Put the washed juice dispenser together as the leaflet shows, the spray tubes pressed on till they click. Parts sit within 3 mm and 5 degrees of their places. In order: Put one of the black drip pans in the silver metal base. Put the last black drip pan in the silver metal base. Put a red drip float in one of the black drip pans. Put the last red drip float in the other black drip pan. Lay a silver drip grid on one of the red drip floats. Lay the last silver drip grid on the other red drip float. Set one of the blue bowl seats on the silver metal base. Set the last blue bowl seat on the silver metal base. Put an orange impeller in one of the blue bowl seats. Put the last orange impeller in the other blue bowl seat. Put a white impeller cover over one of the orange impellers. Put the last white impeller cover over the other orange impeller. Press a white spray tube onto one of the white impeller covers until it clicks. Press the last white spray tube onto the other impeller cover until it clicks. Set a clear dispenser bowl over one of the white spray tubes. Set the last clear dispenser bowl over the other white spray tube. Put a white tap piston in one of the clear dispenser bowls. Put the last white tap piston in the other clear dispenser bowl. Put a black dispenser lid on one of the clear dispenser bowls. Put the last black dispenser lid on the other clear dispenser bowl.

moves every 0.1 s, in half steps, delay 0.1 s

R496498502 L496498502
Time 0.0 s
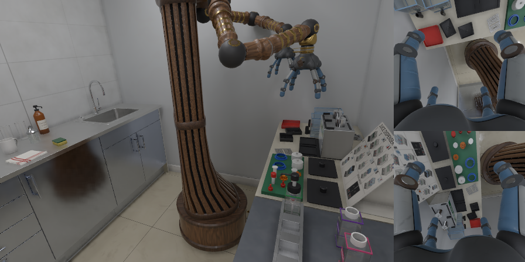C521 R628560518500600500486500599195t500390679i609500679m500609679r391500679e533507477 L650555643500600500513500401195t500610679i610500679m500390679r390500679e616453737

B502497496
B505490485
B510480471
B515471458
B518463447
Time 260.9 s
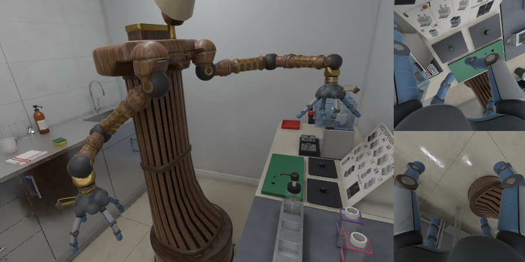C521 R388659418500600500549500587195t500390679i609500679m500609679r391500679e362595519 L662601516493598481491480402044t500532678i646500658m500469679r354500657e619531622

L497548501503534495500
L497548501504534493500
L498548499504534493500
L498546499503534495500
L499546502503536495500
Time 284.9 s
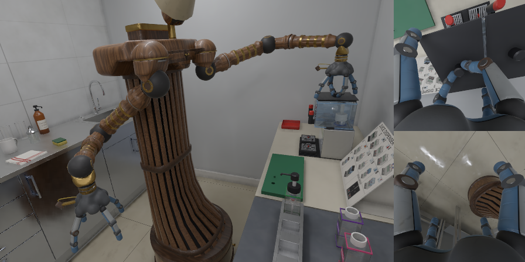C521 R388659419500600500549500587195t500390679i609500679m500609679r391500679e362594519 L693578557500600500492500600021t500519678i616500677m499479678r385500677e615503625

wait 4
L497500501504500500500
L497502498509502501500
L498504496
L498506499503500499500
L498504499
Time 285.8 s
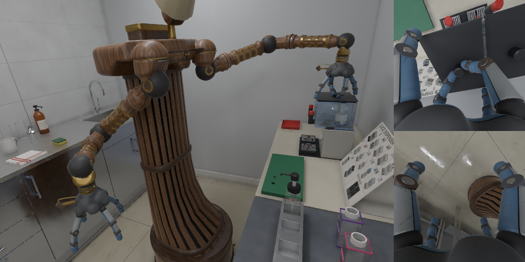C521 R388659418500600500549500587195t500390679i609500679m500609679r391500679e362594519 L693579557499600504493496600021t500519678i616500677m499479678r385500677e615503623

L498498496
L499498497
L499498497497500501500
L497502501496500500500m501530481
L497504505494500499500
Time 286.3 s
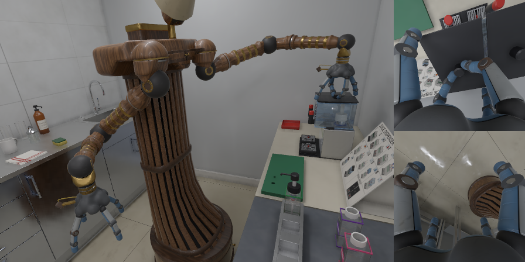C521 R388659419500600500549500587195t500390679i609500679m500609679r391500679e362594519 L693580556499600504492496600021t500519678i616500677m499479678r385500677e616504622

L497508505494500499500
L495508504
hold
hold
L497498501
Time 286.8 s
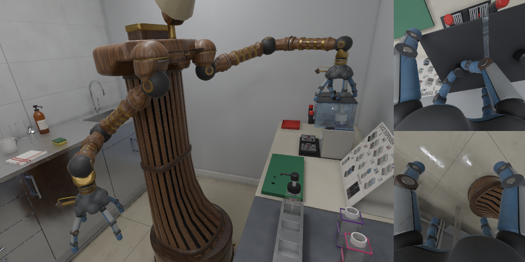C521 R388659419500600500549500587195t500390679i609500679m500609679r391500679e362594519 L693582557500600500492500600021t500519678i616500677m500479678r385500677e615505625

hold
L497498501
hold
hold
L497500501
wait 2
Lt500489494m500516491
Lt500501500m500501500
Lm500499500
Lt500502500m500499500
Lt500502500m500498500
Lt500502500m500497500
Lt500507500i513500493m500494500r487500494
Lt500508500i517500491m500493500r480500489
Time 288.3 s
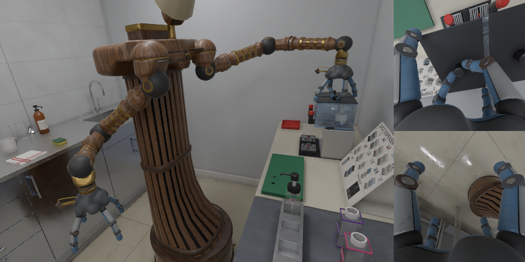C521 R388659419500600500549500587195t500390679i609500679m500609679r391500679e362594519 L693582557500600500492500600027t500522678i616500677m500476678r385500677e615505625

Lt500509501i517500490m500493501r480500488
Lt500506501i516500489m500494501r485500489
L497492501t500506501i514500489m500494501r488500490
L497478501t500503501i512500491m500498501r490500492
L497466501t500504501m500496501
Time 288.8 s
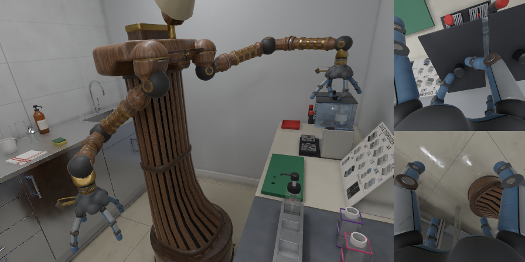C521 R388659419500600500549500587195t500390679i609500679m500609679r391500679e362594519 L693581557500600500492500600046t500533679i641500661m500467679r359500661e615505625

L497462501t500512501m500488501
L492452502t500523500m500477500
L483434506t500523499m500476499
L465426516
L441432528
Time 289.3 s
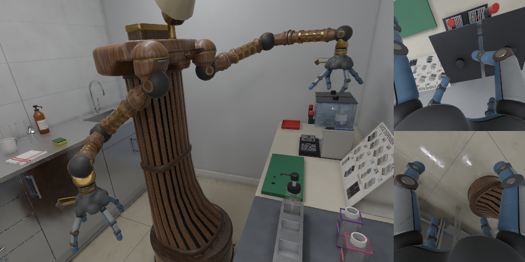C521 R388659418500600500549500587195t500390679i609500679m500609679r391500679e362594519 L689565558500600500492500600095t500558679i646500657m500443679r354500657e612496628

L424448538
L412466543e458476575
L409480544e462502580
L409486544e460506579
L418488540e459496564
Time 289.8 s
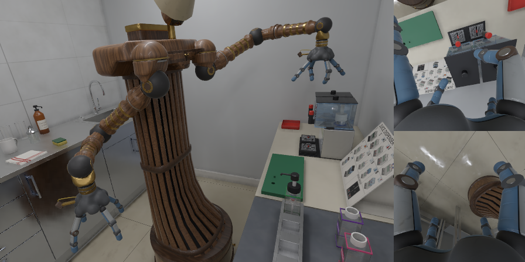C521 R388659419500600500549500587195t500390679i609500679m500609679r391500679e362595519 L669556568501600500492500600100t500559679i646500657m500440679r354500657e602490645

L432490532
L450494521
L470496512
L485498505
hold
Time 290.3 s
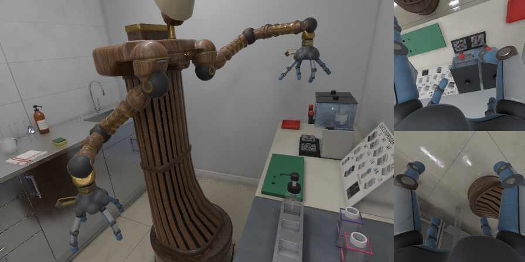C521 R388659419500600500549500587195t500390679i609500679m500609679r391500679e362595519 L655554575501600500492500600100t500559679i646500657m500440679r354500657e592488658

hold
hold
hold
hold
hold
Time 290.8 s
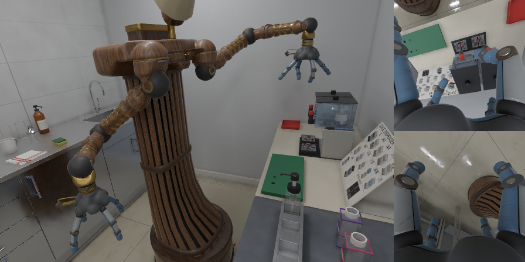C521 R388659419500600500549500587195t500390679i609500679m500609679r391500679e362595519 L655555575500600500492500600100t500559679i646500657m500440679r354500657e592488658

hold
hold
hold
hold
hold
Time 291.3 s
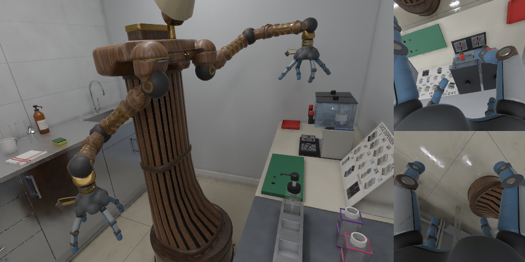C521 R388659419500600500549500587195t500390679i609500679m500609679r391500679e362595519 L655555575500600500492500600100t500559679i646500657m500440679r354500657e592488658

done
